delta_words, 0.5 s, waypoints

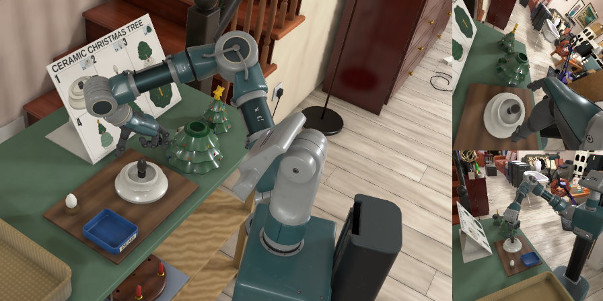R -116 929 1060, 0 100 0, 89 0 46, 96, tips 15 -12 123, 24 105 124, 6 106 125, -10 40 69, -21 39 60. Camera 1075, 7 65 76, 99 -11 0

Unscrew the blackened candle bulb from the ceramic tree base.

R right 3 down 43 away 5 close 26t500520501i500487500m500480500r500500498l500500500
